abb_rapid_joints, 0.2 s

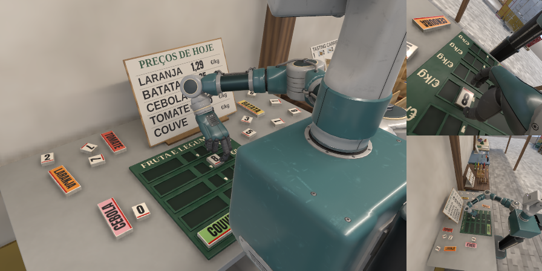R joints 82 34 -96 77 108 -107 -140, 491 -163 940, 1 0 -100, -100 -8 -1, 53, tips 15 12 124, 24 80 125, 7 81 125, -10 40 63, -22 40 58. Torso joints 750. Base. Camera -98 316 1536, 66 -48 -58, -57 -82 3
MoveAbsJ [81.7,34.1,-96.0,77.1,108.3,-106.5,-139.7], vmax, fine, tool0;
g_MoveTo 53.3;
Set_thumb [14.6,12.3,124.4];
Set_index [23.7,80.5,125.5];
Set_middle [6.5,80.6,125.3];
Set_ring [-10.1,39.9,63.4];
Set_little [-21.9,39.6,58.2];
Set_torso [749.9];
Set_base [0.0,0.0,0.0];

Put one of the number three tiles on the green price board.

MoveAbsJ [83.5,34.1,-97.6,77.3,109.9,-106.3,-139.7], vmax, fine, tool0;
g_MoveTo 54.2;
Set_thumb [14.7,12.7,124.4];
Set_index [23.7,80.9,125.5];
Set_middle [6.5,81.6,125.3];
Set_ring [-10.2,39.9,64.7];
Set_little [-21.2,39.4,59.2];
Set_torso [751.5];
